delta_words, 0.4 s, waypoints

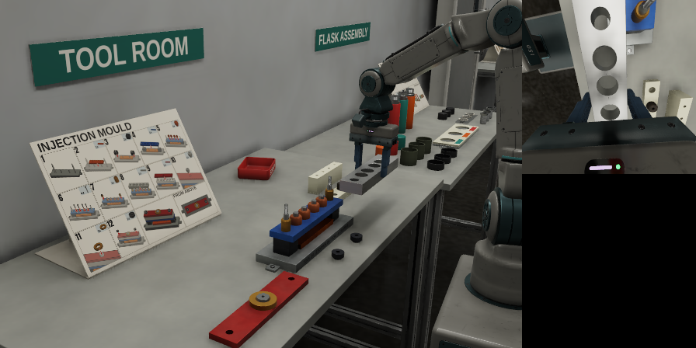R 281 443 1340, -1 100 -1, -85 0 53, 58. Base. Camera 566, 0 32 95, 100 0 0

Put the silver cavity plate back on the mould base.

R left 93 up 50 near 108 tipaway 0 close 10 B500500500
